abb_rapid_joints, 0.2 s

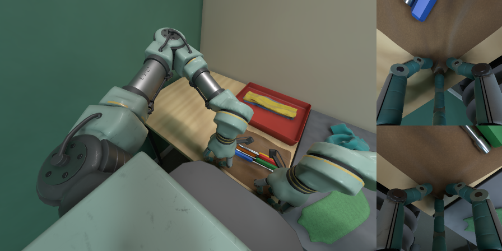R joints 105 26 -113 137 -116 81 -20, 321 -97 15, 0 1 -100, 26 -97 -1, 25, tips 0 -22 147, 18 11 146, -16 9 147. L joints 102 28 -109 138 -119 87 -23, 321 101 15, 0 -1 -100, -26 -96 0, 27, tips 0 22 147, 18 -11 147, -19 -11 146. Torso joints 250. Base. Camera 83 49 481, 49 41 -77, 64 -77 0
T_ROB_R: MoveAbsJ [105.4,26.2,-113.2,136.9,-115.7,81.3,-19.8], vmax, fine, tool0;
T_ROB_R: g_MoveTo 25.5;
T_ROB_R: Set_thumb [0.0,-22.1,147.1];
T_ROB_R: Set_index [18.1,11.0,146.4];
T_ROB_R: Set_middle [-16.4,9.4,146.9];
T_ROB_L: MoveAbsJ [101.5,28.2,-108.7,137.5,-118.8,87.4,-22.6], vmax, fine, tool0;
T_ROB_L: g_MoveTo 27.5;
T_ROB_L: Set_thumb [0.0,22.4,147.2];
T_ROB_L: Set_index [18.3,-10.8,146.8];
T_ROB_L: Set_middle [-18.9,-10.6,146.4];
Set_torso [249.9];
Set_base [0.0,0.0,0.0];

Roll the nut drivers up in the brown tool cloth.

T_ROB_R: MoveAbsJ [105.3,25.9,-113.4,136.6,-115.8,81.4,-19.8], vmax, fine, tool0;
T_ROB_R: g_MoveTo 19.7;
T_ROB_R: Set_thumb [0.0,-23.0,146.0];
T_ROB_R: Set_index [14.1,8.0,146.4];
T_ROB_R: Set_middle [-11.5,6.4,145.9];
T_ROB_L: MoveAbsJ [101.3,27.8,-108.9,137.1,-118.9,87.5,-22.6], vmax, fine, tool0;
T_ROB_L: g_MoveTo 18.0;
T_ROB_L: Set_thumb [0.0,16.4,146.2];
T_ROB_L: Set_index [13.2,-7.8,146.8];
T_ROB_L: Set_middle [-15.6,-9.0,146.2];
